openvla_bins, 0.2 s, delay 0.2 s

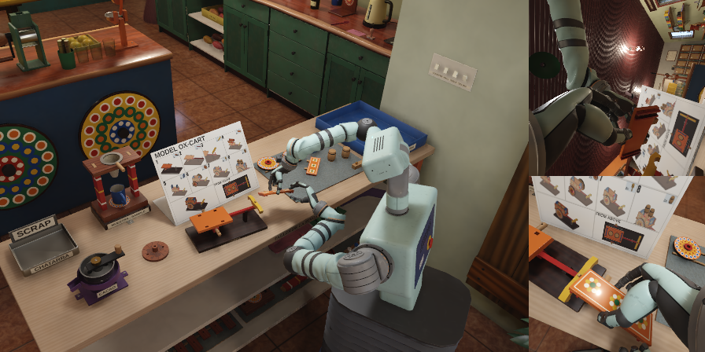R 39 60 1855, -17 99 0, -49 -9 87, 29, tips 13 11 104, 13 67 105, 5 37 54. L 111 66 1842, -90 -3 44, 2 99 11, 23, tips 13 -22 105, 18 -57 106, 3 -58 105. Base. Camera 2088, 4 -80 -60

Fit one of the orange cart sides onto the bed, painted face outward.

128 128 128 128 128 128 44 128 128 128 128 128 128 128 128 128 123 127 131 128 128 127 74 128 128 128 128 128 128 128 128 128 128 128 128
